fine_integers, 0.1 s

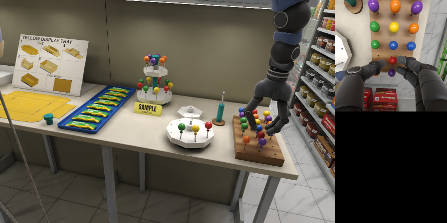R 198 -902 77, 1 0 -100, -41 -91 -1, 28, tips 0 -26 177, 15 25 178, -15 25 178. Base. Camera -384 -432 464, 87 -19 -46, -19 -98 5
19816,-90206,7698,-30674,6610,-142,2830,0,-2620,17691,1517,2463,17810,-1517,2457,17784,0,0,0

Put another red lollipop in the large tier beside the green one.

19608,-90367,6423,-30669,6616,-142,2829,0,-2620,17647,1517,2418,17803,-1517,2463,17778,0,3,4
